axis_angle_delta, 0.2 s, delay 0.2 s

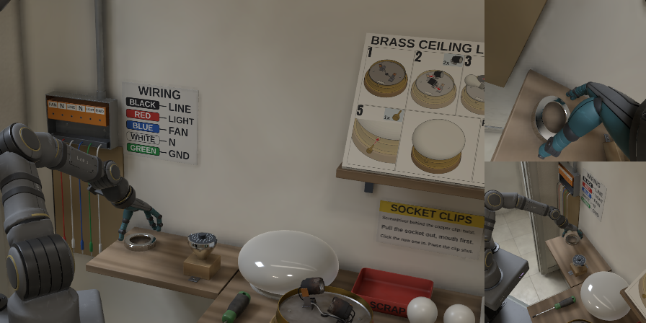R 300 464 36, 0 0 -100, 90 43 0, 81, tips 13 -15 101, 18 92 103, 4 94 103. Base. Camera 89 -1191 800, 27 91 -32, 96 -27 3

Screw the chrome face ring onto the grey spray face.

position: 0.1 0.0 -1.8; thumb: 0.0 0.0 -0.1; index: 0.0 0.3 -0.2; middle: 0.0 0.0 -0.1
